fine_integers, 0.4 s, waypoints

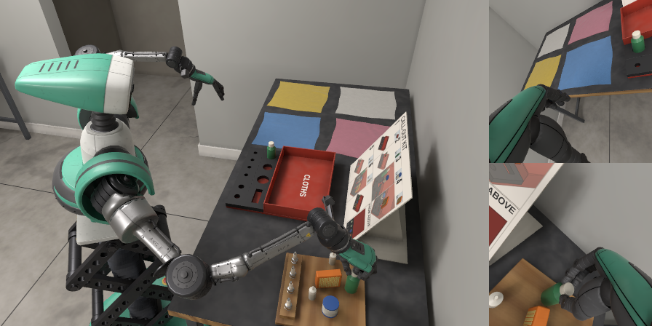R 599 -512 93, -1 1 -100, 90 -44 -1, 13, tips 15 31 124, 24 59 126, 6 59 126, -10 41 57, -21 40 52. L 420 357 190, -1 0 -100, -100 1 1, 96, tips 15 12 123, 21 -106 124, 4 -106 125, -13 -107 122, -28 -104 102. Base. Camera 174 -1024 975, 21 75 -63, 95 -31 -5
59943,-51216,9295,-26493,-16617,68,1330,1479,3063,12426,2365,5936,12590,572,5850,12560,-962,4119,5741,-2140,4025,5203,41984,35658,18988,22075,-22269,-20,9600,1511,1199,12309,2108,-10566,12423,401,-10620,12530,-1250,-10689,12154,-2810,-10440,10220,0,0,0

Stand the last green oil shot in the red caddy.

59827,-50587,15100,-26496,-16693,69,26,1612,4415,12022,2264,5133,12337,560,5298,12334,-1062,4210,5659,-2142,4131,5098,41972,35675,18992,22075,-22269,-17,9600,1511,1198,12309,2107,-10566,12423,401,-10620,12530,-1250,-10689,12154,-2810,-10440,10220,4,-21,4
